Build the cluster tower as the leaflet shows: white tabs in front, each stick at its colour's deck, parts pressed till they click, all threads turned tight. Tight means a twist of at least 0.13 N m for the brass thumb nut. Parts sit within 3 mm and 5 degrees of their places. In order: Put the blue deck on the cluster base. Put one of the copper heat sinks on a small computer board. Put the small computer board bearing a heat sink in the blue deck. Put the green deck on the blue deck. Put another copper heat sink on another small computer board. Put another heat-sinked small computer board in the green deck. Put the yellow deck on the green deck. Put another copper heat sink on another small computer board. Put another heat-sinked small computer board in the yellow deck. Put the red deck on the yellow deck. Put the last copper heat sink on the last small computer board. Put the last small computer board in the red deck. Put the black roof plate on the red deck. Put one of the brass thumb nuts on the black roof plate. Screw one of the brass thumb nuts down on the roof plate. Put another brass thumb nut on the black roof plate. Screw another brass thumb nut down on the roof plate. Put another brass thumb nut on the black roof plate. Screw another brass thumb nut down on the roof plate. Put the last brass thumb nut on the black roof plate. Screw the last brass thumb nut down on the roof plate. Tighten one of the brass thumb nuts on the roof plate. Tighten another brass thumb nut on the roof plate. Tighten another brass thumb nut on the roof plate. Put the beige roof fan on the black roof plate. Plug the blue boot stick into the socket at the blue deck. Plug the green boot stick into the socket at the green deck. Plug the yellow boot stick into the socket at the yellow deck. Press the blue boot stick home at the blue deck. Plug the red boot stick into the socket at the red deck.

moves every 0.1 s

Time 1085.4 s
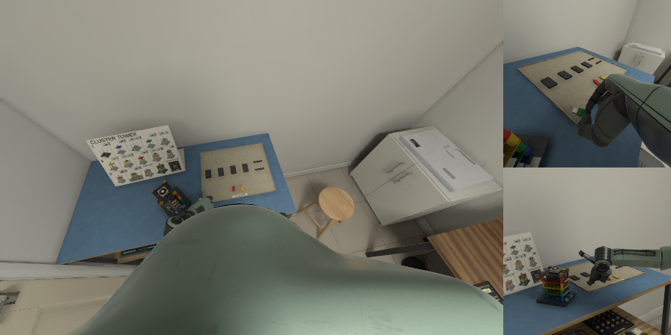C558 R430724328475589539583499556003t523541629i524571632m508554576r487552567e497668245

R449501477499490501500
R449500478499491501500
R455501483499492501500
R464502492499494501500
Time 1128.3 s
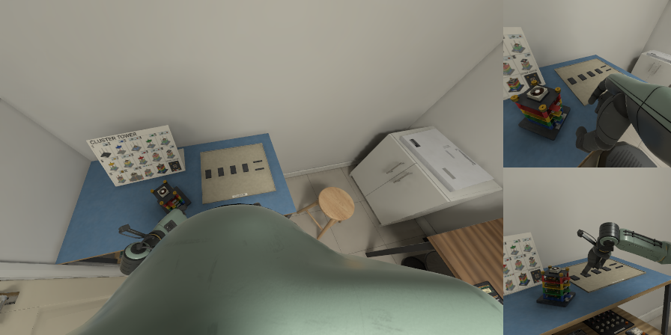C558 R412694302466588532569501572038t520517639i520596640m508553589r487548580e495668245

done
